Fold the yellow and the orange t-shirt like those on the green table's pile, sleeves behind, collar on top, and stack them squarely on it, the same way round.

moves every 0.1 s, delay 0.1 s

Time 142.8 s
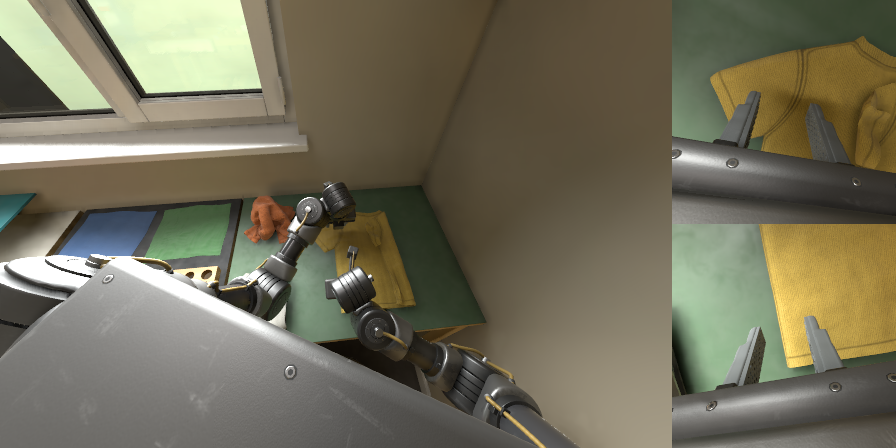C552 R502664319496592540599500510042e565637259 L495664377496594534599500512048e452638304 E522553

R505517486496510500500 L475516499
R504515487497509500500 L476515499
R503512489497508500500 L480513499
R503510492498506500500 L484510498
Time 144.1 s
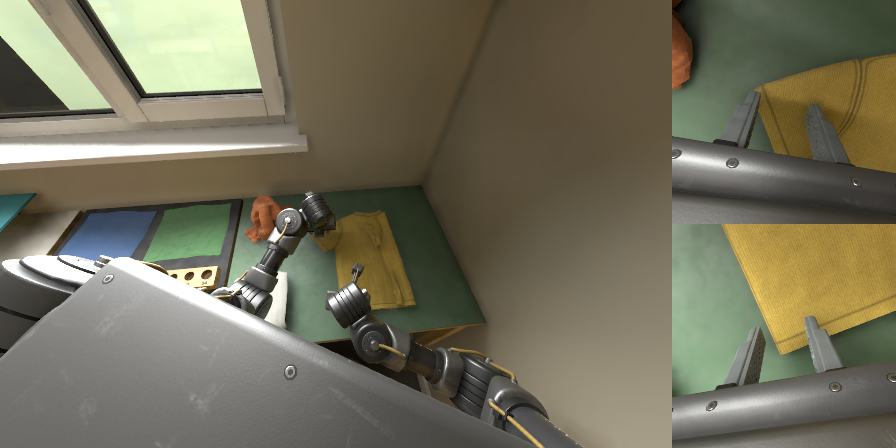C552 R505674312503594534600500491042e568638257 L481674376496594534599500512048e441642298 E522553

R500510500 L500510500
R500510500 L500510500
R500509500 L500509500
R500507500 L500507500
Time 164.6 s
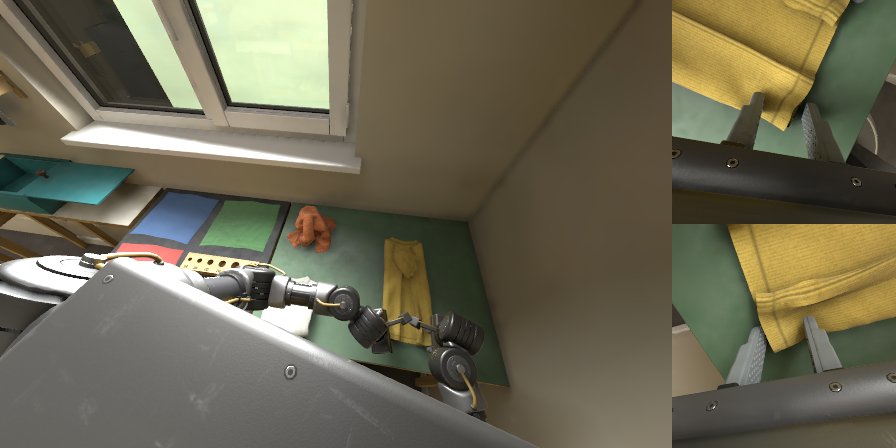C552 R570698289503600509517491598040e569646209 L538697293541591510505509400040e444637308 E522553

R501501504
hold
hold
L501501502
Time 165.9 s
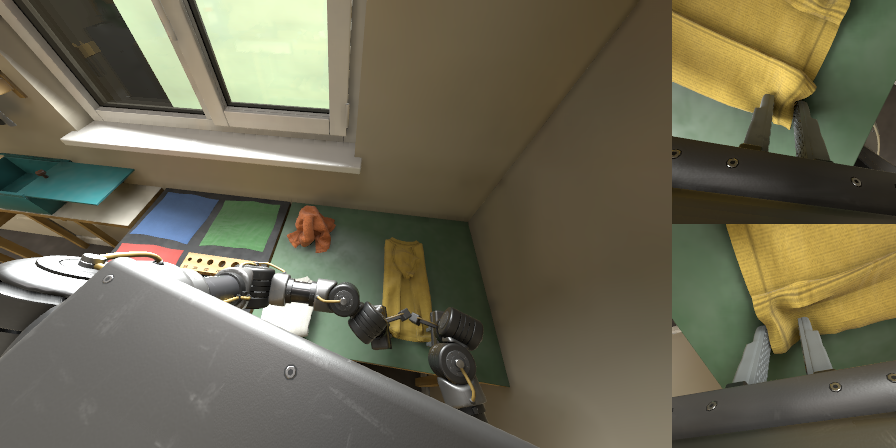C552 R570698291503600508517491598029e569646211 L538697295541591510504509400021e444637309 E522553

L500501500
hold
hold
hold
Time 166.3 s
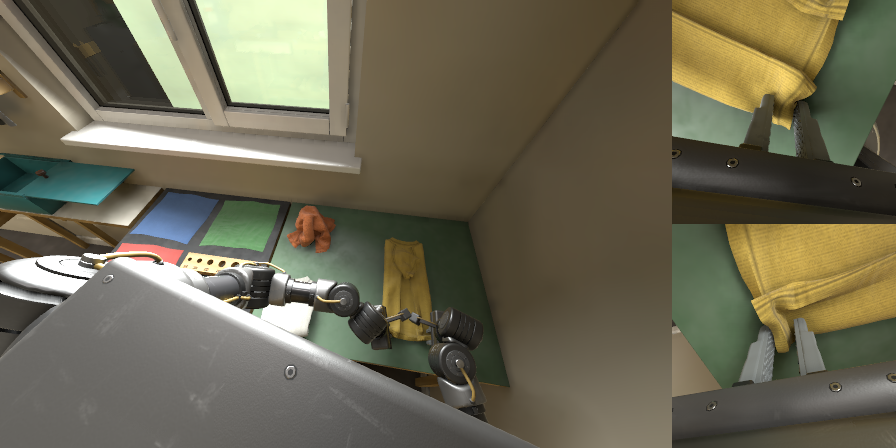C552 R571697291503600509517491598022e569646212 L538697295541591510504509400021e444637309 E522553

R500501502500500500490 L500500502500500500490
R501501504 L500500504
L500500504
L500501502
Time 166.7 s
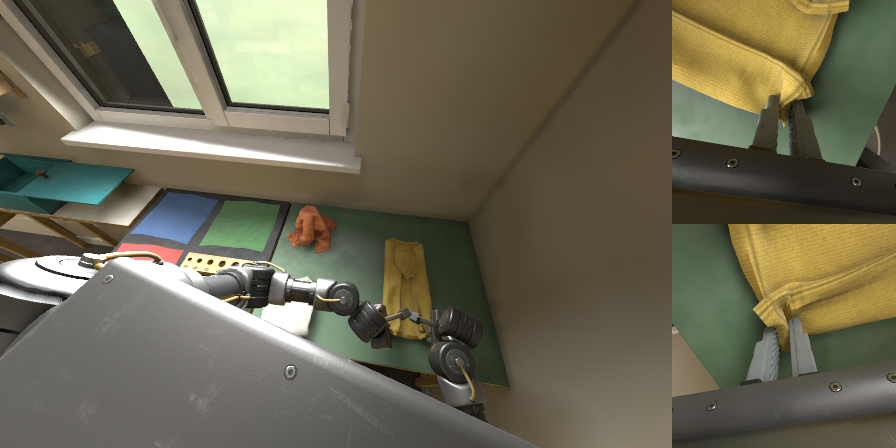C552 R571697292503600509517491598012e569646212 L538696296541591510504509400012e444636309 E522553

hold
hold
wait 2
R500501503499500500494 L500501502500500501494
R500501504500500500494 L500500503500500501494
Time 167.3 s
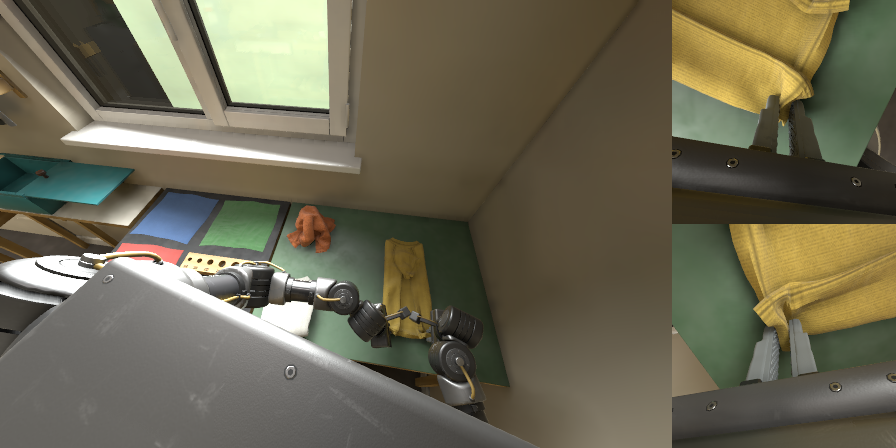C552 R571697292503600509517491598012e569646213 L538697297541591510504509400012e444636309 E522553

R501501504500500500495 L500500503500500500494
R500502501
hold
R500502500
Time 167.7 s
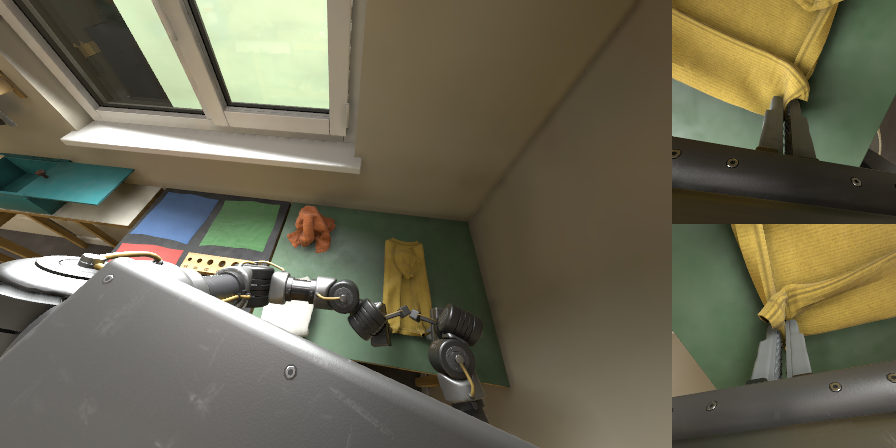C552 R571697293503600509517491598006e569647214 L538696297541591510504509400004e444636310 E522553

hold
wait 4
R500496501501499501500 L500494501501500500500
R500489502503499501500 L501488502503499500500
R500484503504499501500 L501483502504499499500
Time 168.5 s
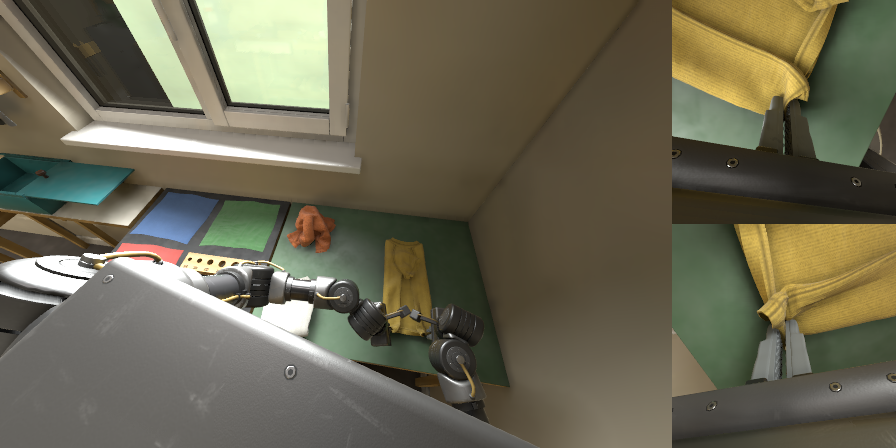C552 R571695293502599510516490598006e568647213 L538694298541591512505511401004e444636309 E522553

R500482503505499501490e506499497 L501482502504499499500
R500482503505498501500 L500482503504499499500
R500482504505498501500 L501482504504499499500
R501482505505499500500 L501481505504499499500
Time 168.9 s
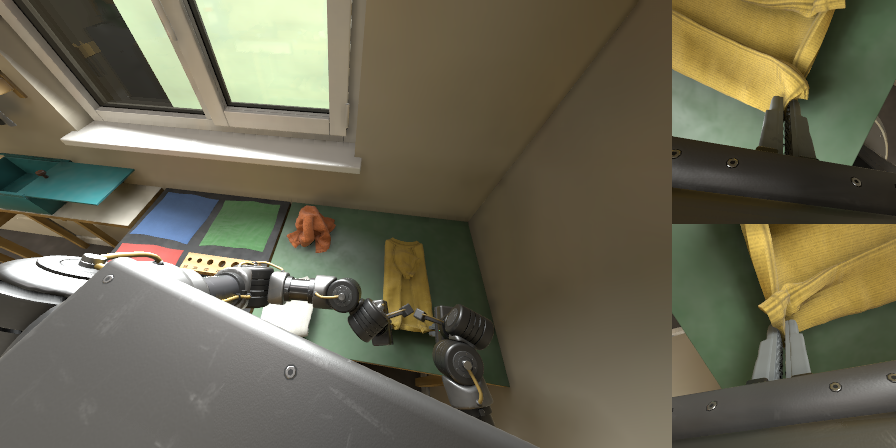C552 R571689294501599516515484598005e570646212 L538688299542589516506515401004e444637309 E522553

R501481506505499500500 L502481506504499499500
R501481507505499500500 L502481507504499499500
R501481509505499500500 L501482507504499498500
R501482510504499500500 L501483508504499498500
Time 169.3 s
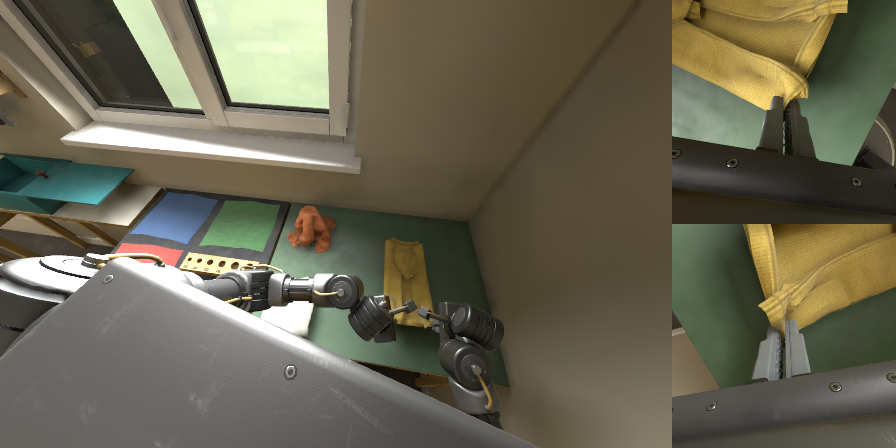C552 R571682296500597522513478597005e572646212 L539681301543588521508520402004e444638307 E522553

R501482511504500500500 L501482510505499499500
R502483513504500499500 L502482512505499499500
R503483515505500498500 L502482515505499498500
R503481519505500497500 L503481519505499498500
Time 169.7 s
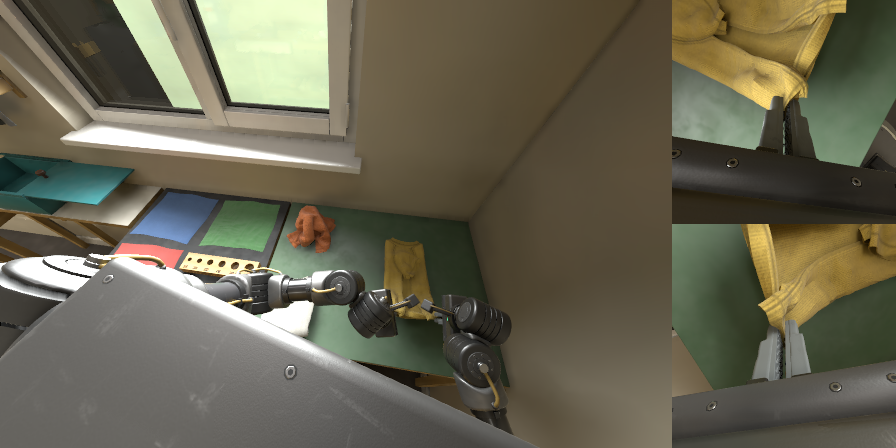C552 R572675301501596528513472595005e575646214 L539674305545585527509526404004e445639305 E522553

R502481522504501496500 L503481523505499498500
R503481527503501495500 L504481526505499498500
R504481530503501494500 L504481530505499498500
R504482533503501494500 L505482533505499498500e506493515
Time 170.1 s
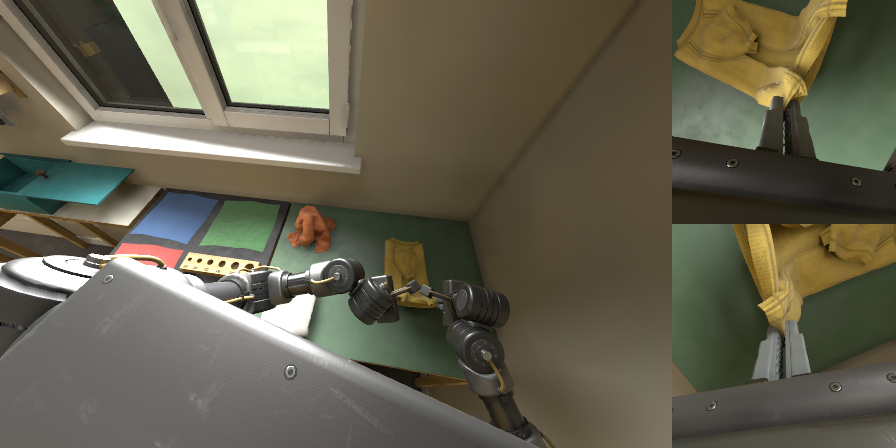C552 R573668310507594532512467594005e583644222 L541666314547582533511532406004e446638305 E522553

R505483534503501493500 L505483534505499498500
R504485536503501493500 L505484537505499498500
R505487537504501493500 L504488537503499498500
R504491536504501494500 L504492537502499498500
